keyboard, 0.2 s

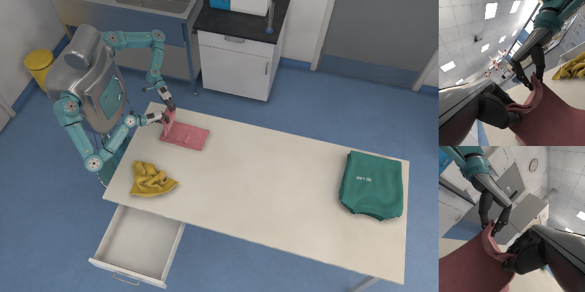R -354 1686 1197, 47 87 17, 82 -50 29, 1, tips 14 34 126, 21 51 125, 5 50 127. L -328 1685 1280, 30 86 -41, -51 50 70, 0, tips 16 -36 126, 21 -51 126, 2 -51 125. Base. Camera 2678, -3 85 52, 100 3 0

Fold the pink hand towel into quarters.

R> x1 L> x1
